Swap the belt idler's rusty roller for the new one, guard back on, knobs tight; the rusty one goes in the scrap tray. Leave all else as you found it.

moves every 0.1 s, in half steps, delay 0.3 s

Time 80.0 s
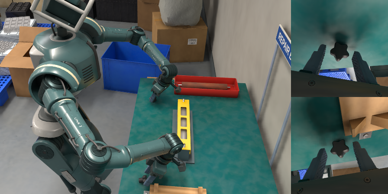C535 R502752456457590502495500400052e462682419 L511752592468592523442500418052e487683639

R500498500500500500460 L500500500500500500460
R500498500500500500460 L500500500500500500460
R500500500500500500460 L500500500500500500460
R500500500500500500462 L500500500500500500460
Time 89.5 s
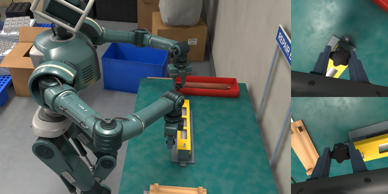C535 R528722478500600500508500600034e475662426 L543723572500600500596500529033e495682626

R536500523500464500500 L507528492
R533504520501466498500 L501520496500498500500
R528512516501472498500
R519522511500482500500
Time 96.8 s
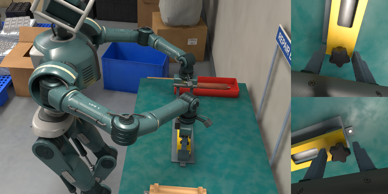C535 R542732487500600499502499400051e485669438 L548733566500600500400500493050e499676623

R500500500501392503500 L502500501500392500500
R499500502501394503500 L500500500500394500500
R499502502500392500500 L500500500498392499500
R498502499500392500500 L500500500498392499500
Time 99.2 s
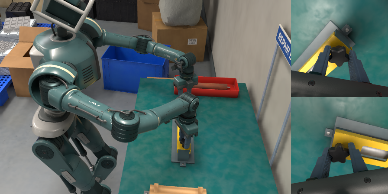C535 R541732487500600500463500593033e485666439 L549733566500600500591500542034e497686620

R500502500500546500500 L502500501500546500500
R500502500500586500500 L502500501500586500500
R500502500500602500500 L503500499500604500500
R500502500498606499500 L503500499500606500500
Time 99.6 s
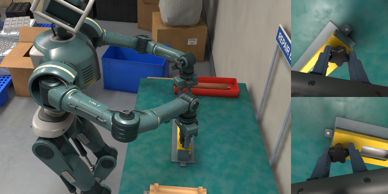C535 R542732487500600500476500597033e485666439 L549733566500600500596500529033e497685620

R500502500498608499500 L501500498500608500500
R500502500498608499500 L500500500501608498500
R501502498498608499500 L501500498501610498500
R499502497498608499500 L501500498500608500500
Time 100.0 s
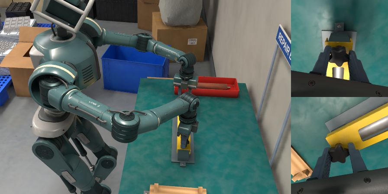C535 R542732487500600500552500586033e485667439 L548733566500600500588500453033e498683621

R499502497498608499500 L501500498500608500500
R499502497500608500500 L500500500501610498500
R499502497498606499500 L500500500501606498500
R499502497498608499500 L500500500501608498500
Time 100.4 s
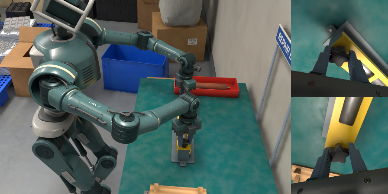C535 R542732487500600500598500521033e485668439 L548733566500600500526500403033e498680622

R497502497498608499500 L500500500501608498500
R497502497498608499500 L500500500501608498500
R496502499498606499500 L500500500501608498500
R496502499498606499500e499496497 L500500500501606498500
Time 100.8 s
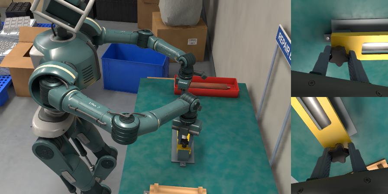C535 R542732487500600500583500444033e485669439 L548733566500600500448500414033e498678622

R496502499498608499500 L502500501501608498500
R496502499498608499500 L502500501501608498500
R496502501498608499500 L502500501501608498500
R496502501497608501500 L502500501501608498500
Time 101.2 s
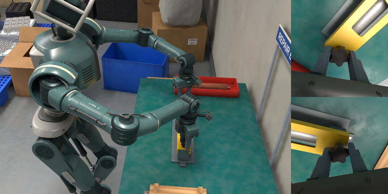C535 R542732487500600501518501402033e485669438 L548733566500600500402500478033e499676623

R496502501497608501500 L502500501501608498500
R496502501497606501500 L502500501501608498500
R496502501497606501500 L502500501501608498500
R495502502499606502500 L502500501501608498500
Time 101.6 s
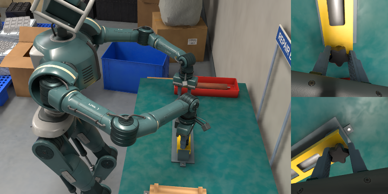C535 R542732486501600500441501419033e484670438 L548733566500600500417500555033e499674623

R497502503499606502500 L502500501500606500500
R497502503499608502500 L502500501500608500500
R497502503500608500500 L503500499501608498500
R497502501500600500500 L503500499500600500500
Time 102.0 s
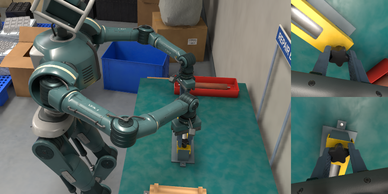C535 R542732487501600500401501486033e484671438 L548733566500600500482500598033e499673623

R497502501500562500500 L502500501500562500500
hold
hold
R499502502500500500500
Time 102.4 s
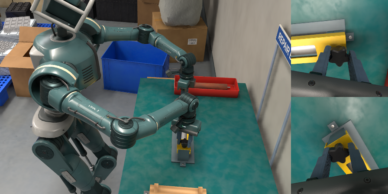C535 R541732487501600500414501551033e484673438 L548733566500600500547500588033e500672623

hold
R497502501500500500517 L502500501500500500517
hold
hold
hold
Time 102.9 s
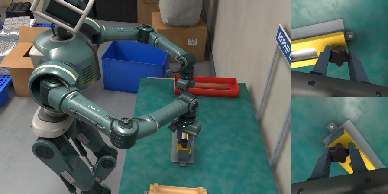C535 R541732487501600500415501553034e484673438 L549733566500600500549500587038e500672623

R503498499500492500500 L498500499500492500500
R503498499500454500500e502490501 L498500499500456500500
R500500500499414502500 L500500500500416500500
R500500500499396502500 L500500500500396500500
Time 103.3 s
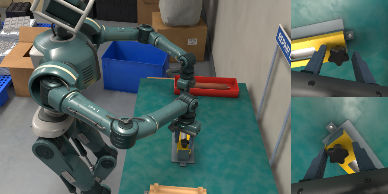C535 R541733487500600500414501550050e484673438 L549733566500600500547500588050e500672623

R500500500502394501500 L500502500500392500500
R500500500502394501500 L500500500498394499500
R500500500500392500500 L498500499498392499500
R502500501500394500500 L498500499500392500500
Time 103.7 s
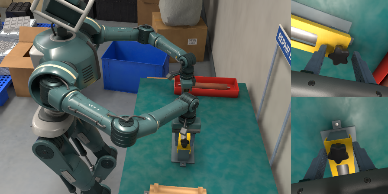C535 R541733487500600500402500482050e484671438 L548733566500600500478500598050e499673623

R500500500500394500500 L500500500500394500500
R500500500500392500500 L501500498500392500500
R500498500500390500500 L500500500500392500500
R500498500502392501500 L500500500500394500500
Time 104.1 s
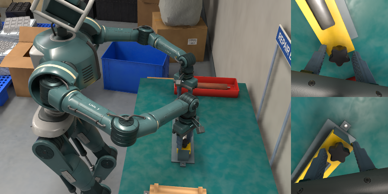C535 R541733487500600499444500417050e484670438 L548733566500600500415500552050e499674623

R501500498501394503500 L500500500500394500500
R501502498499394502500 L500500500500394500500
R500500500500392500500 L500502500498392499500
R500500500500394500500 L500500500498392499500
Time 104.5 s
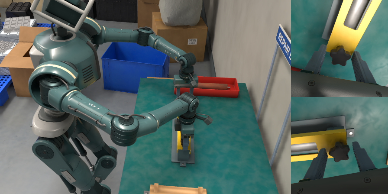C535 R541732487500600500522500402050e484670438 L548733566500600500403500475050e499676622

R501500498500394500500 L498500499500392500500
R500500500502392501500 L498500499500392500500
R500498500502392501500e504490501 L500500500500392500500
R500498500500392500500 L500500500500392500500
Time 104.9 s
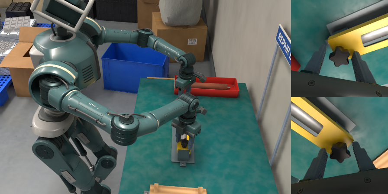C535 R541732487500600499585500448050e485669438 L548733566500600500452500412050e498678622

R500500500500394500500 L500500500500394500500
R501500498500394500500 L500500500500394500500
R501500498500394500500 L500500500500394500500
R500500500499394502500 L498500499500394500500
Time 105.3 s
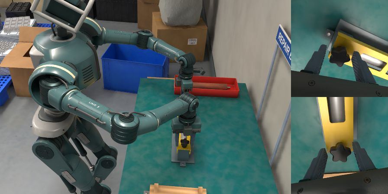C535 R541732487500600500597500526050e485668438 L548733566500600500530500405050e498680622

R500500500499394502500 L498502499498394499500
R502500501500392500500 L501502498498392499500
R500500500502392501500 L500500500500392500500
R501500498499392502500 L498500499499392502500e502504494
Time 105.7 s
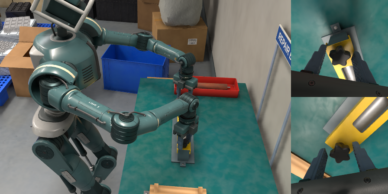C535 R542732487500600499549500587050e485667438 L548733566501600500589499455050e497683621

R501500498499400502500 L500500500500400500500
R499500502500436500500 L502500501500436500500
hold
hold
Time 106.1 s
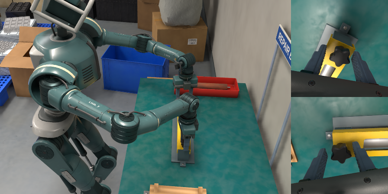C535 R542732486500600499472501596050e485667438 L548733566500600500595500532050e497684621

R501500498500500500460 L500500500500500500460
R500500500500500500460 L500500500500500500460
R500500500500500500460 L500500500500500500460
R500500500500500500465 L500500500500500500462
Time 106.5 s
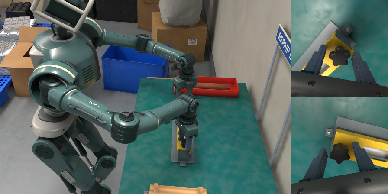C535 R542732486500600499463501593044e485667438 L548733566500600500591500541047e497685621

hold
hold
R500500500500508500500 L500500500500508500500
R500500500500546500500 L499500502500546500500
R500500500500584500500 L499500502500586500500
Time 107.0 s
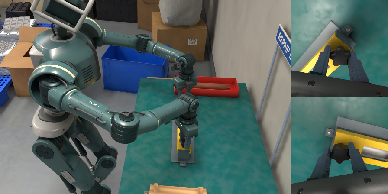C535 R542732486500600499463501593033e485667438 L548733566500600500591500541033e497685620

R500500500500604500500 L501500503500604500500
R500500500500606500500e500498500 L501500503500606500500
R500500500500606500500 L501500503500606500500
R500500500498606499500 L502500501501606498500
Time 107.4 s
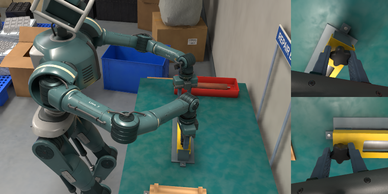C535 R541732487500600500505500600033e485668438 L548733566500600500600500499033e497683621

R500500500498608499500 L502500501501606498500
R500500500499608497500 L502500501500606500500
R499500497498606499500 L502500501500606500500
R499500497498608499500 L502500501501608498500
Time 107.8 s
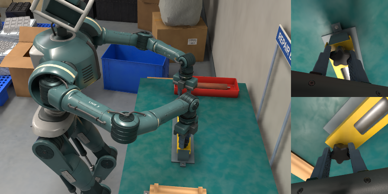C535 R541732487500600500575500566033e485668438 L548733566500600500569500427033e498680622

R499500497498608499500 L504500501501608498500
R499500497498606499500e502496501 L502500501501608498500
R499500497498608499500 L503500499501608498500
R498500499498608499500 L503500499500608500500
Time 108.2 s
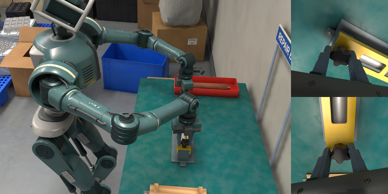C535 R542732487500600500600500492033e485669438 L548733566500600500496500400033e498678622

R498500499498608499500 L503500499501606498500
R498500499498608499500 L503500499501608498500
R496500499497606501500 L503500499501608498500
R496500499497606501500 L501500498501608498500
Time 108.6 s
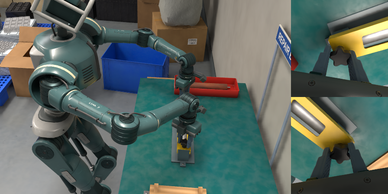C535 R542732487500600501563500422033e485669438 L548733566500600500425500434033e499676623

R496500499497608501500 L501500498501608498500
R496500499497608501500 L501500498501606498500
R496500499497606501500 L501500498501606498500
R496500499497606501500 L501500498501608498500
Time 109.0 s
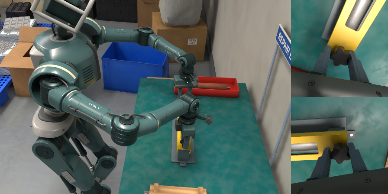C535 R542732487501600501487501401033e485670438 L548733566500600499400500509033e499675623

R496500499497606501500e503496503 L501500498501608498500
R496500501497608501500 L501500498501608498500
R497500501497608501500 L500500500501608498500
R497500501499606502500 L500500500501608498500
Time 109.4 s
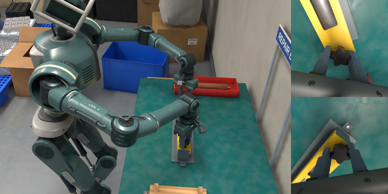C535 R542732487501600500420501440033e484671438 L548734566499600500437500578033e499673622

R497500501499606502500 L500500500501606498500
R497500501499602502500 L500500500500600500500
R497500501499562502500 L500500500500562500500
R499500502499522502500
